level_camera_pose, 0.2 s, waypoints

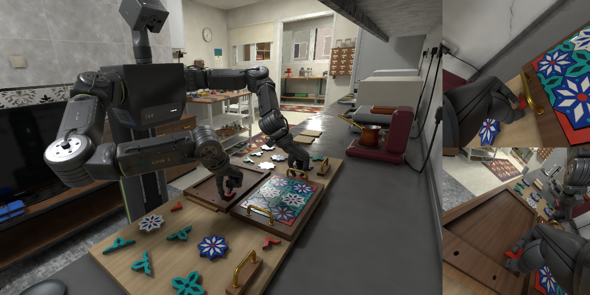R -3 355 577, -6 100 -5, 66 8 75, 8, tips 12 25 105, 13 53 106, 5 37 59, -8 34 52, -18 34 47. L 249 365 696, 0 100 0, -93 0 38, 1, tips 13 -29 105, 13 -49 106, 5 -36 62, -8 -34 56, -18 -33 50. Base. Camera 1294, -2 34 94, 100 5 0
R499589394494600495566508575008t500500500i500500500m500500500r500500500l500500500 L562591424500600500407500538001t500500500i500500500m500500500r500500500l500500500 B500500500

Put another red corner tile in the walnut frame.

R499588393479595478563531572011t501498500i500502500m500500501r500500502l501499502 L562591424500600500407500538000t501496498i501505498m500500498r500500498l500500498
